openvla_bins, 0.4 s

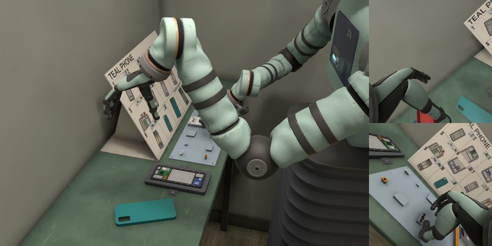R 96 25 1264, -1 86 52, -96 -15 22, 17, tips 14 19 91, 14 60 92, 6 36 62. L -111 -19 836, -1 86 51, 99 7 -9, 81, tips 13 10 103, 18 -89 104, 3 -90 105. Base. Camera 695, 1 -86 -51

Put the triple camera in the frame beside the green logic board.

128 140 135 127 128 128 54 128 128 128 128 128 128 128 128 128 128 128 128 128 128 128 255 128 128 128 128 128 128 128 128 128 128 128 128
